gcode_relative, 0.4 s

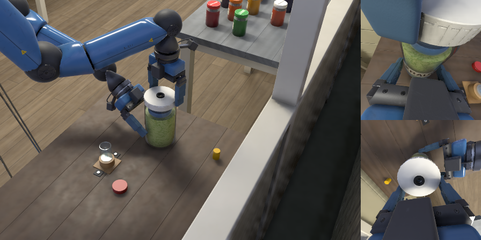R 567 -165 166, 0 0 -100, -52 85 0, 90. L 529 -155 50, 52 -66 -55, -79 -61 -1, 90. Base. Camera 298 -1091 916, 24 71 -66, 96 -29 3

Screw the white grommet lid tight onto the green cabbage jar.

T1 G91 G1 X0.6 Y-1.5 Z-0.2 A-0.2 B0.0 C-3.5 S94.0
T2 G91 G1 X0.0 Y0.0 Z0.0 A0.0 B0.0 C0.0 S82.0
